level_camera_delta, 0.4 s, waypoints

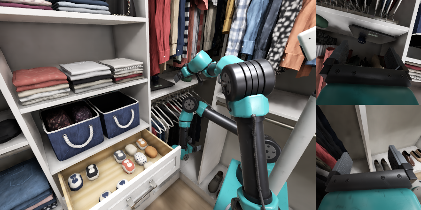R 304 817 909, 86 6 50, 50 -6 -86, 94. L 155 255 906, -39 67 64, -81 9 -58, 94. Camera 1572, 0 45 89, 100 0 0

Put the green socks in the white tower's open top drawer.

R517581484479508490501 L543519592514511512500
